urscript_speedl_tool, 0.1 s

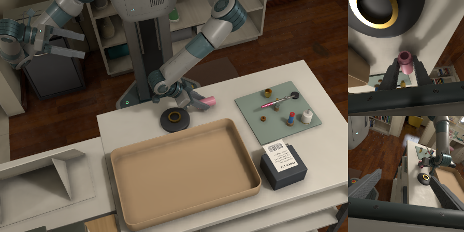R -434 1034 1138, 90 44 9, 20 -22 -95, 128. L 20 1276 1024, 61 77 20, -31 0 95, 34. Base. Camera 2189, -6 80 60, 100 8 0

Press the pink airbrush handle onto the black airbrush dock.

speedl(in_tool([0.000, 0.000, 0.000, 0.00, 0.00, 0.00]), a=5) # right
rq_move(0) # right
speedl(in_tool([-0.020, 0.010, -0.109, -0.33, 0.88, -0.50]), a=5) # left
rq_move(206) # left
set_base([0.000, 0.000, 0.00])
